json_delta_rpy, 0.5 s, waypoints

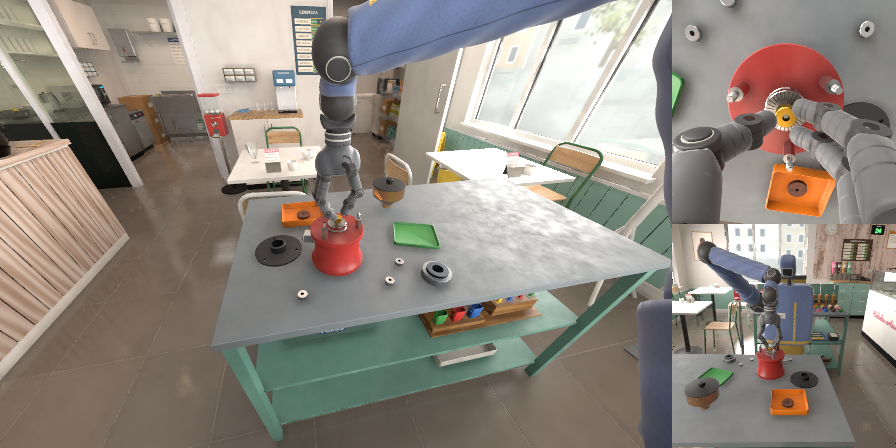R 666 -84 1018, 0 0 -100, -20 98 0, 14, tips 0 -19 177, 15 18 178, -15 17 178. Camera 143 -15 1335, 82 -10 -57, -12 -99 0

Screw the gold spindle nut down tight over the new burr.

{"arm": {"position": {"x": 3.2, "y": 2.0, "z": 0.2}, "rotation": {"roll": 0.4, "pitch": 0.1, "yaw": 54.9}, "thumb": {"thumb_x": 0.0, "thumb_y": -0.3, "thumb_z": 0.1}, "index": {"index_x": 0.0, "index_y": 0.2, "index_z": 0.1}, "middle": {"middle_x": 0.0, "middle_y": -0.3, "middle_z": 0.1}}}
